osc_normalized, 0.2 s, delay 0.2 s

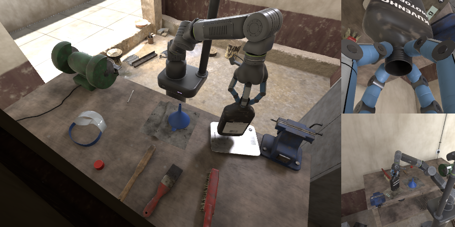R 392 480 271, 10 16 -98, -15 98 14, 27, tips 0 -20 146, 21 0 146, 0 23 147, -23 -1 146. Camera 901 462 721, -55 -31 -77, -50 87 0

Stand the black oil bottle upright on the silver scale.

[-0.005, -0.003, -0.053, 0.000, 0.000, 0.000, 0.83, 0.000, 0.000, 0.000, 0.000, 0.000, 0.000, 0.000, 0.000, 0.000, 0.000, 0.000, 0.000]
